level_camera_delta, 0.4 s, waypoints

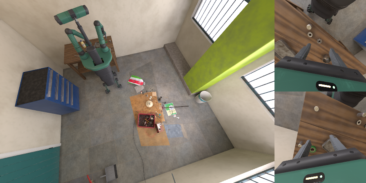R -720 1395 1810, -9 100 2, -66 -4 -75, 70. L -985 1419 1554, -13 99 8, -76 -5 -65, 70. Base. Camera 2402, -1 92 38, 100 1 0

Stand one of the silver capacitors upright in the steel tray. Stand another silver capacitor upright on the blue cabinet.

R527593624510448513500 L549579516517464516500 B500500500
